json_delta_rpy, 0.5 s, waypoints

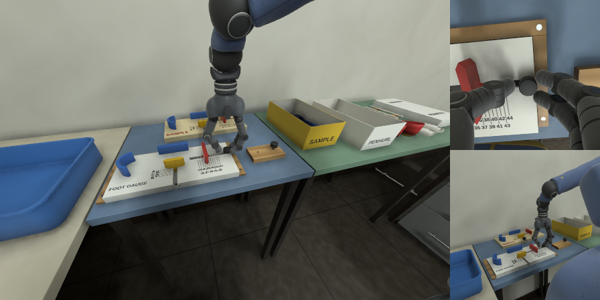R 555 -62 45, 0 0 -100, -1 -100 0, 25, tips 0 -25 177, 15 23 178, -15 23 178. Base. Camera 141 -13 335, 80 -9 -59, -11 -99 0

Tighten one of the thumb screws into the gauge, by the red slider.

{"arm": {"position": {"x": -3.0, "y": -1.5, "z": 0.4}, "rotation": {"roll": 0.1, "pitch": 0.1, "yaw": 53.7}, "grip": 0.10, "thumb": {"thumb_x": 0.0, "thumb_y": 6.2, "thumb_z": 0.0}, "index": {"index_x": 0.0, "index_y": -4.0, "index_z": 0.0}, "middle": {"middle_x": 0.0, "middle_y": -4.0, "middle_z": 0.0}}}
